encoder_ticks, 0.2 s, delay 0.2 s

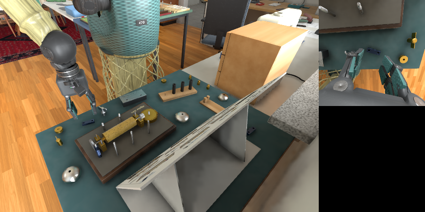R joints 151 41 -1 129 -70 -37 48, 532 -385 57, -1 0 -100, -11 -99 0, 53. Torso joints 574. Base. Camera 1069 -359 470, -67 35 -65, 47 88 -1
3762,2512,2039,3518,1257,1627,2594,53,574,0,0,2048

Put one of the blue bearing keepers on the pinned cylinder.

3738,2510,2038,3515,1236,1647,2612,53,573,0,0,2048
